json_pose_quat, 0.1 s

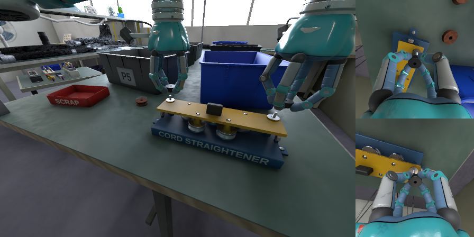R 441 -67 104, -1 1 -100, -50 -87 -1, 21, tips 0 -16 122, 18 0 122, 0 18 122, -16 0 122. L 441 163 102, -1 -1 -100, 48 88 -1, 20, tips 0 17 122, 17 0 122, 0 -17 122, -17 0 122. Base. Head 22 32. Camera 161 33 208, 78 31 -54, 37 -93 0
{"right": {"position": [0.441, -0.067, 0.104], "rotation": [0.004, -0.966, 0.259, 0.004], "gripper": 0.021, "thumb": [0.000, -0.016, 0.122], "index": [0.018, 0.000, 0.122], "middle": [0.000, 0.018, 0.122], "ring": [-0.016, 0.000, 0.122]}, "left": {"position": [0.441, 0.163, 0.102], "rotation": [0.002, -0.249, -0.969, 0.006], "gripper": 0.020, "thumb": [0.000, 0.017, 0.122], "index": [0.017, 0.000, 0.122], "middle": [0.000, -0.017, 0.122], "ring": [-0.017, 0.000, 0.122]}, "base": [0.000, 0.000, 0.000], "head": [0.378, 0.566]}

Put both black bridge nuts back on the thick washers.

{"right": {"position": [0.444, -0.066, 0.103], "rotation": [0.005, -0.966, 0.259, 0.003], "gripper": 0.006, "thumb": [0.000, 0.009, 0.106], "index": [-0.017, 0.000, 0.097], "middle": [0.000, -0.018, 0.095], "ring": [0.018, 0.000, 0.096]}, "left": {"position": [0.445, 0.162, 0.101], "rotation": [0.000, -0.244, -0.970, 0.005], "gripper": 0.006, "thumb": [0.000, -0.008, 0.105], "index": [-0.018, 0.000, 0.096], "middle": [0.000, 0.019, 0.095], "ring": [0.017, 0.000, 0.096]}}
